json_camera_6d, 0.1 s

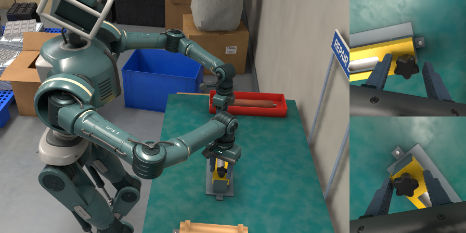R 159 189 1316, -1 81 58, -85 -31 42, 50. L 193 1 1573, 0 81 59, 49 -51 71, 50. Base. Camera 1827, 0 -81 -59
{"right": {"position": [0.159, 0.189, 1.316], "rotation": [-0.525, 0.493, -0.693, -0.851, -0.310, 0.424], "gripper": 0.050}, "left": {"position": [0.193, 0.001, 1.573], "rotation": [-0.872, -0.290, 0.393, 0.489, -0.512, 0.707], "gripper": 0.050}, "base": [0.000, 0.000, 0.000]}

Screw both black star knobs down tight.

{"right": {"position": [0.160, 0.189, 1.315], "rotation": [-0.345, 0.545, -0.764, -0.939, -0.204, 0.278], "gripper": 0.050}, "left": {"position": [0.192, 0.001, 1.573], "rotation": [-0.950, -0.188, 0.251, 0.313, -0.558, 0.769], "gripper": 0.050}, "base": [0.000, 0.000, 0.000]}
